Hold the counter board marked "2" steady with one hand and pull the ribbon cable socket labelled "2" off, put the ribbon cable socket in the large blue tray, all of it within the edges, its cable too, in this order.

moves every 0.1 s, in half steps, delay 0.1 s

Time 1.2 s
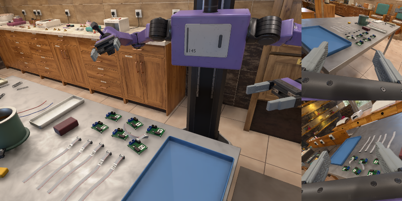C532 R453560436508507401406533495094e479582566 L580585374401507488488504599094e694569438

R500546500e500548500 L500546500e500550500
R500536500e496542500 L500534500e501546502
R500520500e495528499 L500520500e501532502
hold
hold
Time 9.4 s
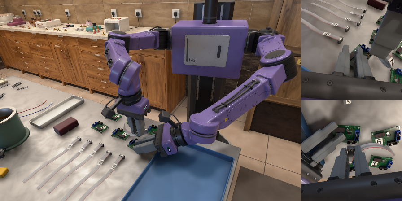C532 R485607370506600504414503551017e466554450 L483612359410541514516503599015e602566392

hold
hold
hold
R499500498 L498514501500500496508
R498494501e497498502 L498502501e502498499
R499484503 L504490500
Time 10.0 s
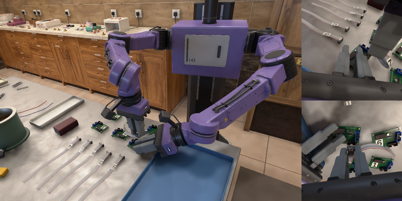C532 R485608370506600504414503551017e466554450 L483612360410541514516503599023e602566392

R499474503 L514478496500500496504
R502462503498496501500 L534462498500498493500
R504452502492494502500 L555454498500496488508
R505442497484486508500 L578448498501492483500
R504432491476480510500 L596446496502488480510
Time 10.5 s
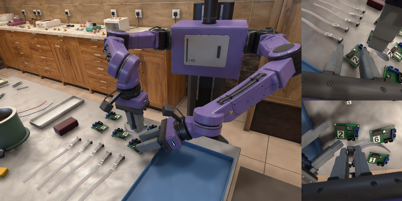C532 R485600370505600501413504549017e465549452 L490606359412546512515502599035e611555390

R504426488471476513500 L610452497501484483500
R507422489468474512500 L619460496502480487509
R509424488466474513500 L623472496502478492500
R510426485466474513500 L625478495501476495510
R512430481468474512500 L623482496501476495500
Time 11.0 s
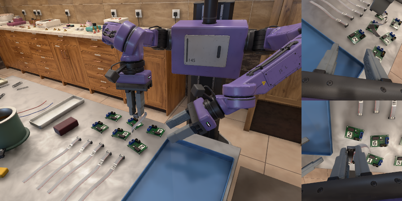C532 R487583368497597478405504530017e461543459 L515596357416554500500500600064e633536395

R513436476468474512500 L625480495501476495509
R518446468469472511500 L625480495502478492500e592456552
R520456460471470506500 L625482495502478492510e586460558
R525466452473468502500 L624482493503478493500
R528474446475466497500 L622482494501476495512
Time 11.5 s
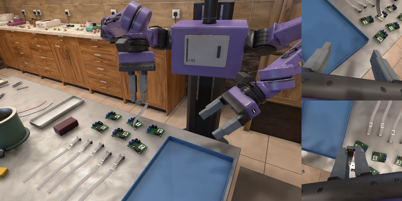C532 R490570361498589455400501508017e460542460 L543592356420558485481500598083e655526407

R534484440476464496500 L618482494501478495500
R536492436478462495500 L610484497501478495500
R540496431478462495500 L588488496501484495500
R539498430477462493500 L563492497501488495500
R538500428475464494500 L536496497
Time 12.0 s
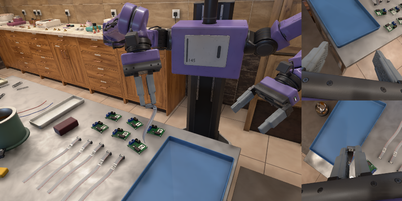C532 R498567347515580442402503479017e464547454 L567588355425560473466500594094e667520421

R538502431475464494500
R540504439475464494500
R544510448478462495500
R552524462485464498500
R558538477493466500500
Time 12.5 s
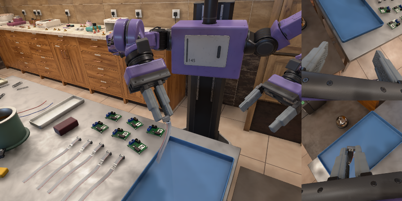C532 R507568334534569437411502454017e470553447 L570588355426562472464500593094e668520422

R571560497499466503500
R578578514505464504500
R577592524506468506500
R568596524509472507500
R551602519510482508500
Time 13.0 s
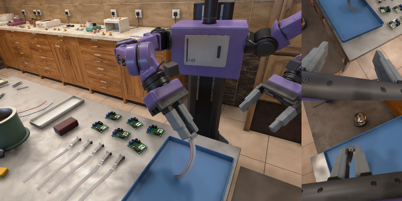C532 R524584334550570449428500430017e477562442 L571588355427562472464500593094e667520422

R536602513510492508500
R524600509508498509500
R519594508508500509500
R515574505507500508500
R508554502
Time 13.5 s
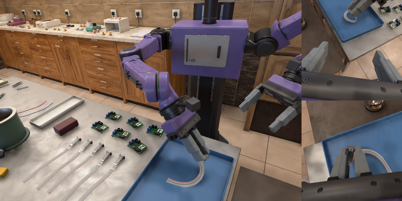C532 R531606336548576457433500426017e481569440 L570588355427562472464500593094e667520422

R504538502
R501530502
R500518500
R500510500
hold
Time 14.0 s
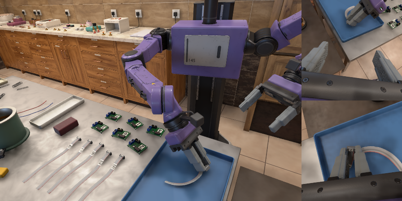C532 R532614336547578457433500426017e481572440 L570588355427562472464500593094e667520422

hold
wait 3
R501498502
R502496503
hold
R499496503
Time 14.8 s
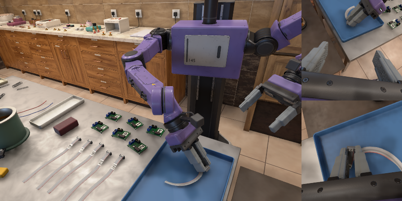C532 R532613337547578457433500426017e481572440 L570588355426562472464500593094e667520422

hold
hold
R500500500
R500500500500500500517
hold
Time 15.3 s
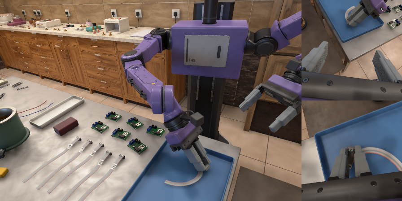C532 R532613337547578457433500426033e481572440 L570588355426562472464500593094e667520422

hold
hold
R500498500
R498486504
R494470506500500500506
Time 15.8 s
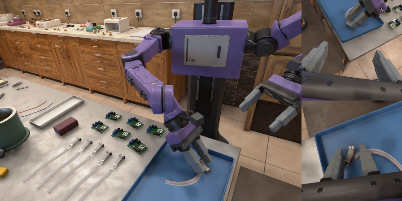C532 R532613337547578458433500426034e480571440 L570588355426562472464500593094e667520422

R487452517
R480438528499500498517
R470430551495500496500e431488541
R461430568493500492517e414492559
R457428580492500491500e409494571
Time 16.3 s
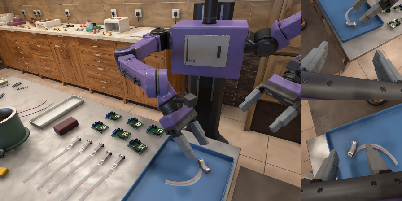C532 R527600345548576455432499426074e469568447 L571588355426562472464500593094e668520422

R456428582492500491514
R458430581492498491500
R463438574494498490506
R469452558495498491500
R478466541
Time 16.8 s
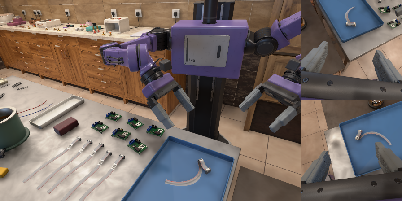C532 R518585362553569451432500426094e453566463 L570588355426562472464500593094e668520422

R488480523
hold
hold
hold
hold
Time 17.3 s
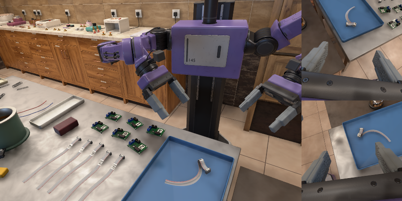C532 R517582365554568451433500426094e451566465 L570588355426562472464500593094e668519422

hold
L500500500
hold
hold
hold
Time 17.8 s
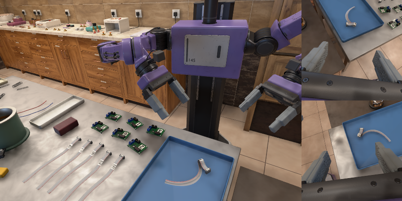C532 R516582365554568451433500426094e451566465 L570588355426562472464500593094e667519422

done
